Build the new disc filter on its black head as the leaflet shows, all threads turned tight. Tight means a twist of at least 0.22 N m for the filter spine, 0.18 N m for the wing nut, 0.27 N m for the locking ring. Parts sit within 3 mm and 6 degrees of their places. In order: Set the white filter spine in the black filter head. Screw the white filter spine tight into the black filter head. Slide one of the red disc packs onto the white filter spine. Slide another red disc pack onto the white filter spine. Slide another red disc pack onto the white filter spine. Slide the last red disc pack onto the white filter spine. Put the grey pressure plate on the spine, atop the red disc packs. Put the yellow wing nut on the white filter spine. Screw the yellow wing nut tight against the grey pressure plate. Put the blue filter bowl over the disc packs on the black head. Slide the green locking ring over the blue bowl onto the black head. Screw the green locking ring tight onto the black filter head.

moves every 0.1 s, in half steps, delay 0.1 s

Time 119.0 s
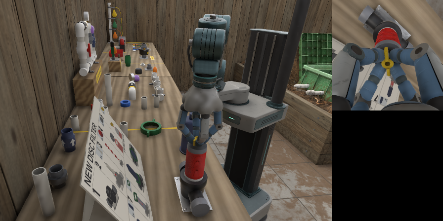C525 R526585390500600500497500400015t500483657i517500657m500517657r483500657e543518460

R501502496500614500500
R501502496500610500500
R501502496500594500500
R501500496500574502500
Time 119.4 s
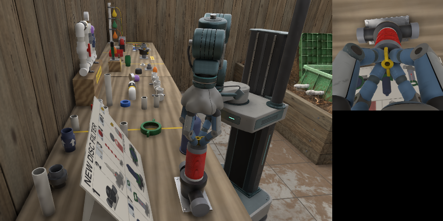C525 R526585390500600500427501431015t500483657i517500657m500517656r483500657e544517459

R501502496500542500500
R501502496498516500500
hold
hold
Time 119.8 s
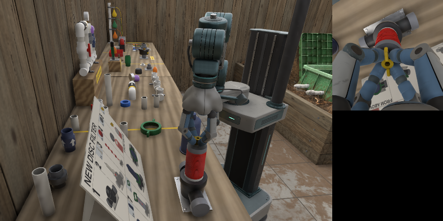C525 R526585390500600500412500453015t500483657i517500657m500517656r483500657e544516459

Rt500505498i492500496m500493497r509500496
Rt500502500i497500499m500497499r503500499
Rt500499500i501500500m500501500r499500500
Rt500497500i503500500m500503500r497500500
Rt500495500i505500500m500505500r495500500
Rt500482500i518500500m500518500r482500500
Rt500473499i524500500m500524500r473500499
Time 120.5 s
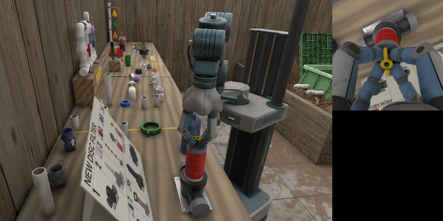C525 R526585389500600500412500453024t500478657i521500657m500521657r478500658e544516459

Rt500477499i520500500m500520500r480500499
Rt500490500r489500500
Rt500500501r498500500
hold
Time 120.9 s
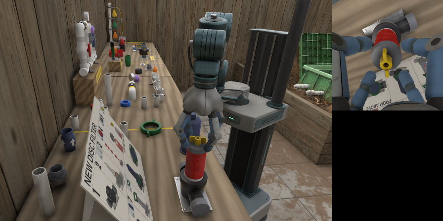C525 R526585389500600500412500452070t500454657i542500657m500543657r456500657e544516459

hold
hold
hold
R518496511
R534494521
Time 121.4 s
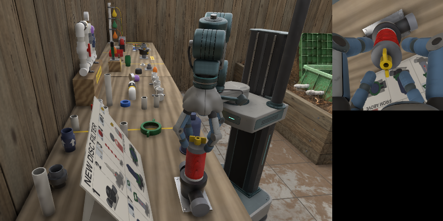C525 R527585389500600500412500453068t500457658i543500657m500543657r456500657e544516459

R525494525502498500500
R504498524502494500500
R497502528500488500500
R501500537500486500500
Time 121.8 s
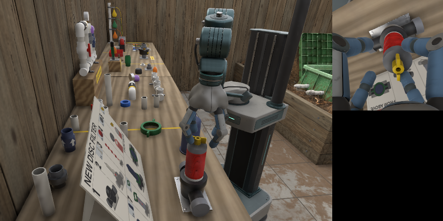C525 R530584394500600500413500450068t500457658i543500657m500544657r456500657e546513463

R514498541500484500500
R527500534500482498500m500498500
R537500518500480498500
R539500502502480500500m500495500e510502501
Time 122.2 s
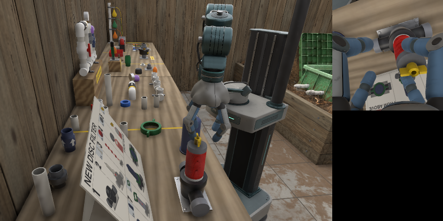C525 R534584401500600500420500440072t500457658i543500657m500547658r456500657e547509471

R533500477500480500500m500495500
R522502462500478500500
R501502457500478500500
R481502462500480500500
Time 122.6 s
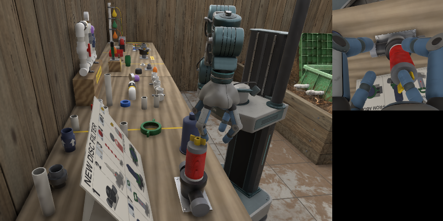C525 R539584397500600500430500429064t500457658i543500657m500540657r456500657e549510469

R463502474500480500500m500504501
R452502488500480500500m500505501
R450500508500480500500m500506501
R454500525500482500500
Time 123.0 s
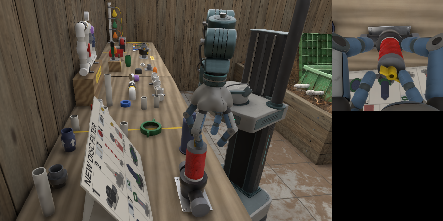C525 R532584393500600500441500419065t500457658i543500657m500541657r456500657e547514463

R469500542500482500500m500505500
R486500548500482500500
R505500545500480500500
R519500538500480500500m500498500
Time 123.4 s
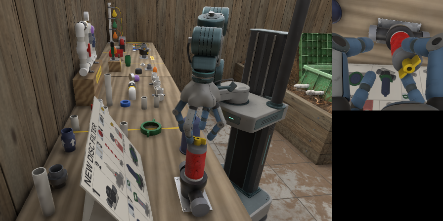C525 R526585401500600500452500412073t500457658i543500657m500548658r456500657e544512469

R531500522500480500500m500496499
R540500504500480500500m500493499
R540500481500478498500m500492499
R533500461502478500500m500496500
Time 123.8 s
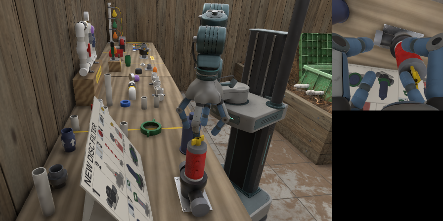C525 R532584405500600499464499407067t500457658i543500657m500542657r456500657e545509475

R507502454502478500500
R489502456500478500500m500503501
R467502467500480500500
R454502480500482500500m500506501
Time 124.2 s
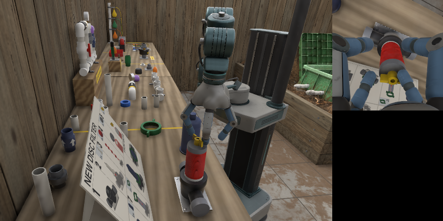C525 R533585396500600500480500402063t500457658i543500657m500539657r456500657e546512468

R449500497500482500500m500506501
R450500516500480500500m500506501
R461500533498480500500
R477500542498482500500
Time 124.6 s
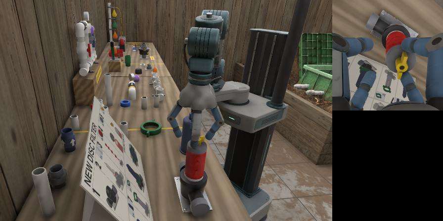C525 R523585397500600500494500400070t500457658i543500657m500546658r456500657e542514465

R497500543500482500500
R515500537502482500500m500497499
R529500524502480500500m500495499
R539500508500478500500m500493499
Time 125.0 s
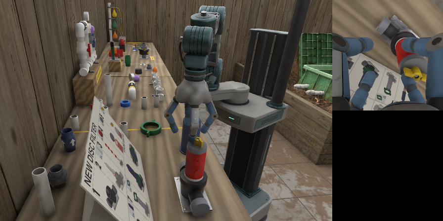C525 R522585405500600500506500400073t500457658i543500657m500548658r456500657e541511473

R543500484500478500500e510506492
R533502467502478500500
R513502456502478500500
R498502452500480500500m500504501
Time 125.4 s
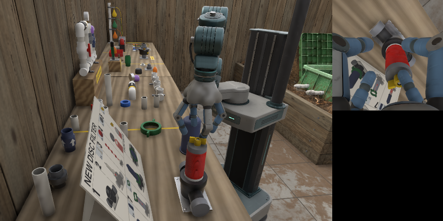C525 R529585402500600500521500402064t500457658i543500657m500539657r456500657e543512473

R481502460500484500500m500505501
R472502474500486500500m500506501
R472500487500490500500m500506501
R480500489498494500500t500506500i495500500m500497501r506500500
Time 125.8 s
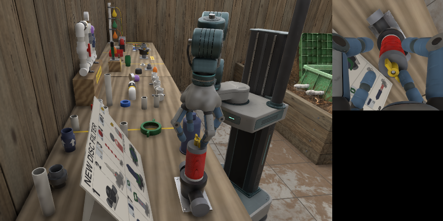C525 R525585395500600501533501406065t500457658i543500657m500541657r456500657e543516465

R498502477498498500500t500512500i489500500m500489500r512500500
R513504464t500512500i489500500m500488500
R514504470t500506500i489500500m500503500r511500500
Rt500505500i496500500r505500500
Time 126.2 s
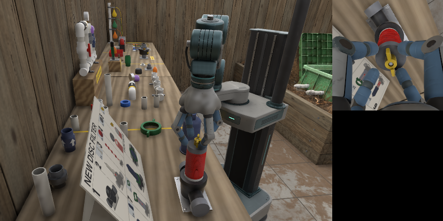C525 R526586390501600500535500406046t500468658i534500657m500533657r467500657e542518461

Ri496500500r504500500
Rt500506498i493500497m500486497r507500497
R502500499t500501500i498500500m500494500r501500500
Rt500503499i496500499m500496499r504500499
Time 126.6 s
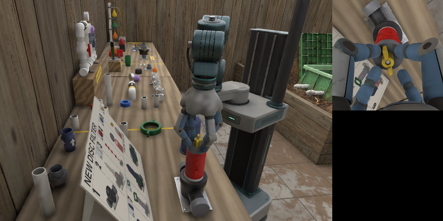C525 R526586389500600500535500406042t500473657i527500656m500534657r473500656e543518459

R500500500500498500500t500503501i499500502m500498501r501500502
R500500500500484500500t500504500i498500501m500496500r503500501
R500500500500472500500t500504501i497500501m500496501r503500501
R500500502500470500500t500505500i496500500m500496500r505500500
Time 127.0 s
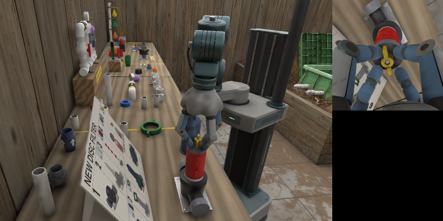C525 R526586389500600500541500409035t500476657i525500657m500530657r475500657e543518459

R500500500500474500500t500505500i495500500m500496500r505500500
Rt500505500i495500500m500495500r505500500
R500500500500502500500t500503500i495500500m500495500r505500500
R500500500500524500500t500500499i495500500m500495500r505500500
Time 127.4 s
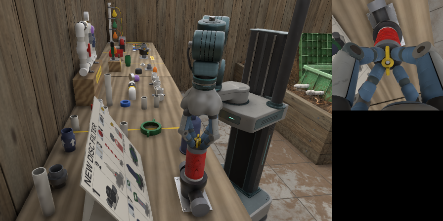C525 R526586389500600500554500416026t500481658i520500658m500525657r481500658e543519459

R500500500500544500500t500499499i500500499m500495500r505500500
R500500498500570500500i501500499m500495500r501500500
R500500500500590500500m500495500
R502500500500602500500t500505498i491500497m500495497r507500496e502498500
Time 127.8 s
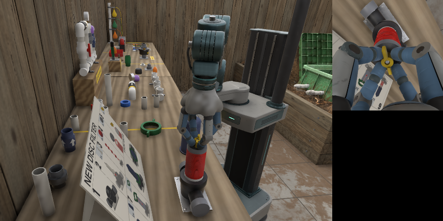C525 R526586389500600500519500402023t500479658i520500657m500521658r483500658e543518459

R502500500500604500500t500509496i486500494m500490494r513500493
R502500500500604500500t500511495i485500493m500488493r515500492
R502500500500604500500t500511495i485500493m500486493r516500492
R502500499500604500500t500512495i483500492m500486493r518499491
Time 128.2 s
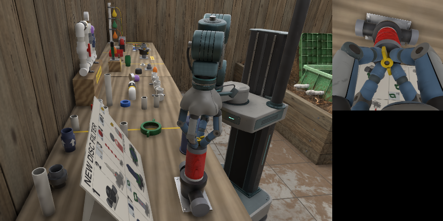C525 R526586389500600500448500415020t500480657i518500657m500519656r484500657e544517459

R502498499500604500500t500512494i482500491m500485493r519499490
R503498497500604500500m500486493r519499490
R503500497500604500500r519499490
R503500497500606500500e502498499
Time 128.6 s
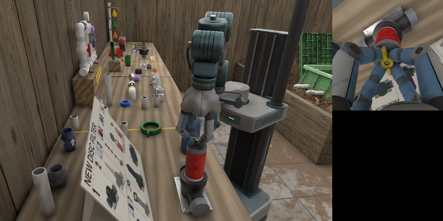C525 R526586390500600501404500472019t500481657i517500657m500518656r484500657e545516459

R503500495500602502500
R503498495500588502500
R501498494498570501500i483499491r519499490
R501500494498542500500t500511495i483499491m499486493r519499490
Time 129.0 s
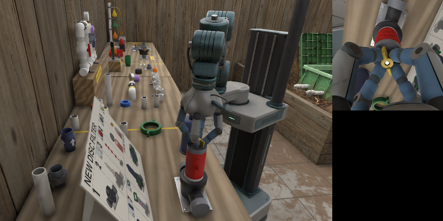C525 R526586390500600501407500537019t500481657i517500657m500519656r484500657e546515458

Ri482500491m500484492
hold
hold
Rt500510495i484500492m500486493r516500491
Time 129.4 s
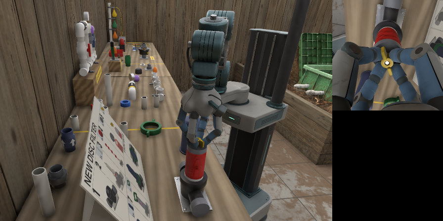C525 R526586390500600501411500545021t500480657i517500657m500520657r484500658e546514458

Rt500504497i494500496m500494496r506500495
Rt500496500i505500500m500503500r494500499
Rt500494501i509500501m500507501r489500500
Rt500493501i510500501m500507501r489500501
Rt500492502i507500501m500507502
Rt500495501i502500500m500505501r497500500
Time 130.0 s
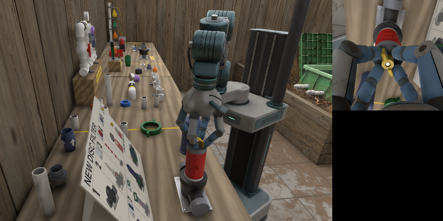C525 R526586389500600500411500546030t500476657i524500657m500524657r476500657e546514458

Rm500504501
Rm500501500r501500500
Rt500502499m500499500
Rm500498500
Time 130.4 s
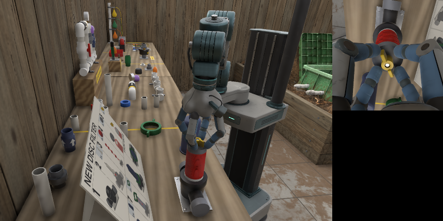C525 R526586389500600500412500548038t500471658i527500658m500528658r473500657e546514458

Rt500503499
hold
R500496502t500496500i506500500m500506500r493500500
R499478506t500481499i518500500m500520499r481500500
R496456516500502500500t500471499i529500500m500530499r471500500
R492446541t500475500m500524500
R490450570500504500500t500488500m500513500
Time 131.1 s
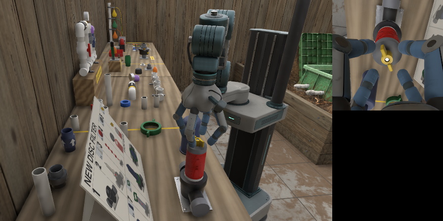C525 R526581391500600500412500548069t500455657i541500658m500543658r458500658e546513460

R494468597
R502488614
R508510622502502500500
R512522625502504499500e505474619
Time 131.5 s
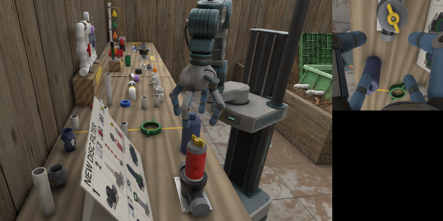C525 R525575409500600499413500550094t500443657i556500658m500556658r444500658e547505478

R515530626
R516532624500502498500
R514534613
R513532596502502499500
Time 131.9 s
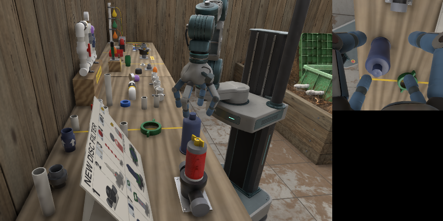C525 R527580434500600499414500552094t500443657i556500658m500556658r444500657e549501502

R508530566
R505526536502502499500
R503516513
hold
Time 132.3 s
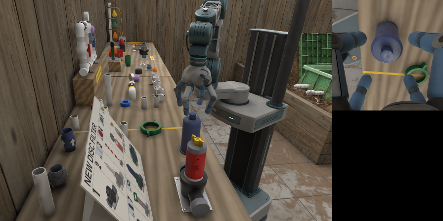C525 R529586449500600500415500553094t500443657i556500658m500556658r444500657e551500515

hold
hold
R500532500t500505500i495500500m500495500r505500500
R500566500
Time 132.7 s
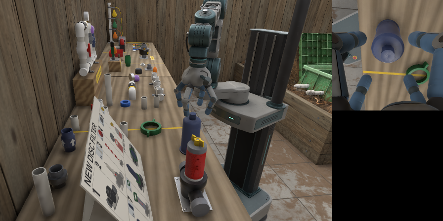C525 R530588450500600500415500553094t500443657i556500658m500556658r444500657e551500515

R500586500500500502500t500505500i495500500m500495500r505500500
R500584500i496500499m500496499r504500499
R500566500t500506499i490500498m500490498r510500498
R500544500t500505500i495500500m500495500r505500500
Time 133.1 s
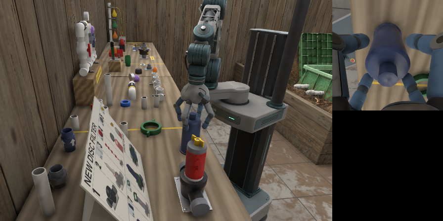C525 R530605450500600501415500553083t500449657i551500657m500550657r450500657e549500508

R500520500t500505500i496500500m500496500r504500500
R500506500t500504501i497500501m500497501r498500501
Rt500504500i496500500m500496500
Rt500505500m500501500
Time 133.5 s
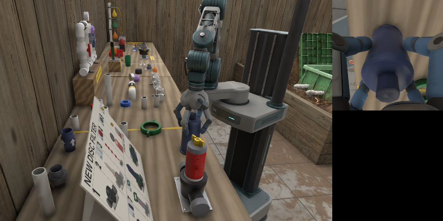C525 R530609450500600500415500553071t500455658i544500657m500545657r453500657e548501505

Rt500501500i500500501m500501500
Rt500504499i495500499m500493499r506500499
Rt500507498i488500497m500485497r513500498
Rt500510497i484500495m500481495r517500496
R500500500
R499486496r514500496
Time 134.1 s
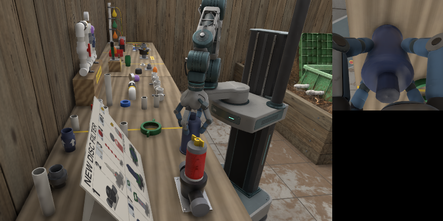C525 R530609450500600500415500553067t500458657i542500657m500544657r456500657e548501505

R499462489
R499434471
R498410450500498500500
R495394433
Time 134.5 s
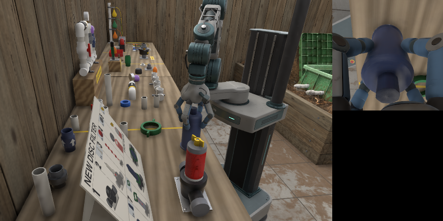C525 R529599446500600500415500553067t500458657i542500657m500544657r456500657e549500506

R495386422
R496384420
R494384418
R493386416
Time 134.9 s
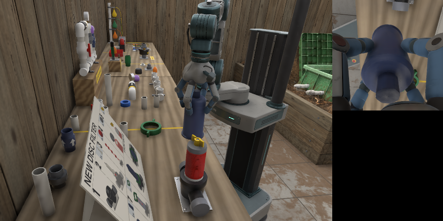C525 R528576430500600500415500552067t500458657i542500657m500544657r456500657e550501500

R494390412
R496404404
R496424394500502500500
R493452389
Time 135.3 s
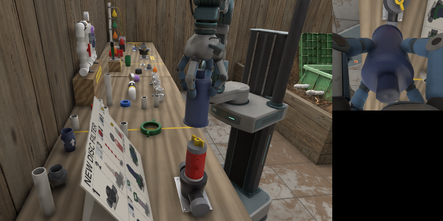C525 R527554411500600500415500552067t500458657i542500657m500544657r456500657e550503482

R494478387i486501496m501483495r514501497
R495502406i486501496m501483495r514501497
R499518438i486501496m501483495r514501497
R499518471i486501496m501483495r514501496
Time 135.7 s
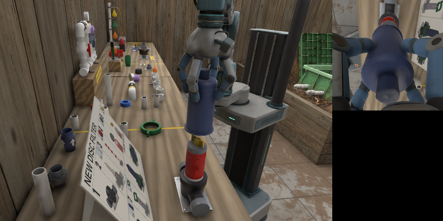C525 R526550391500600500415500553067t500458657i542500657m500544657r456500657e549514454

R498508491i486501496m501483495r514501496
Ri486502496m501483495r514501496
Ri486502496m501483495r514501496
Ri486502496m501483495r514501496
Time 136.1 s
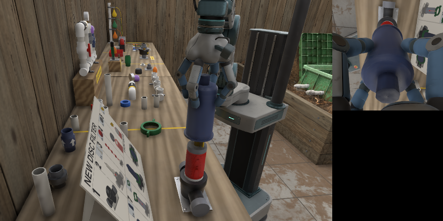C525 R526552389500600500415500553067t500458657i542500657m500544657r456500657e548517450

R500502502i486502497m501483496r514501497
R500522502i486502496m501483495r514501497
R501542502i485502496m501483495r514502497
R501544504i485502496m501483495r514502496
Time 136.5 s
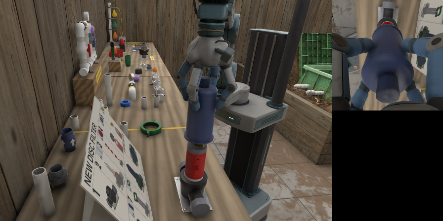C525 R526555389500600500415500553067t500458657i542500657m500544657r456500657e549516452

R501538502i485502496m501483495r514502496
R500538502i486502496m501483495r514502496
R500548500i486502496m501483495r514502496
R500566500i485502496m501483495r514502497e488502515
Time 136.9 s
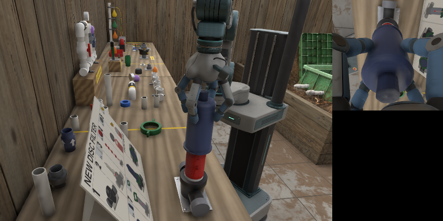C525 R526564389500600500415500553067t500458657i542500657m500544657r456500657e548514456

R500582500i485502496m501483495r514502497e493502513
R498592501i485502496m501483495r514502497e496500507
R500586502i485502496m502483495r514502496
R502568500i485502496m502483495r514502496
